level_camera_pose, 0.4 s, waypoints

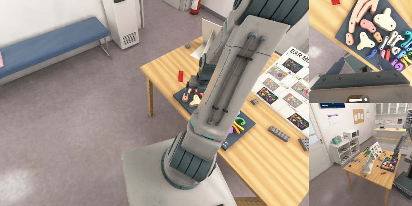R 221 649 454, 0 100 0, 98 0 -18, 100. Base. Head -16 58. Camera 788, 0 85 53, 100 0 0
R555662363500600500598500482100 B500500500 E500500

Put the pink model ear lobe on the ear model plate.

R557660361500600500598500481100
